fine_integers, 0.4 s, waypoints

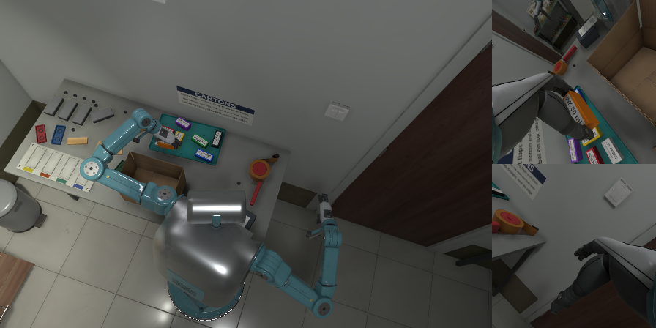R 460 -329 192, 31 14 -94, 85 39 34, 96, tips 15 -12 123, 21 106 124, 4 106 126. L 348 428 223, 11 17 -98, -27 95 14, 75, tips 15 0 125, 22 -90 125, 4 -90 125. Base. Camera -189 -176 1758, 38 14 -91, 51 -86 8
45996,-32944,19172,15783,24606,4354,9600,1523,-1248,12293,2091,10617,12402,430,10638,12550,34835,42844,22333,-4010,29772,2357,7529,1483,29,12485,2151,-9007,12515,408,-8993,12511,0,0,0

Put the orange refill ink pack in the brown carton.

45994,-33033,19225,15762,24663,4414,9600,1526,-1268,12355,2091,10530,12395,519,10607,12639,25358,44073,22940,-3463,29901,2333,6062,1520,-954,12599,2089,-8146,12569,407,-8624,12485,-37,51,4
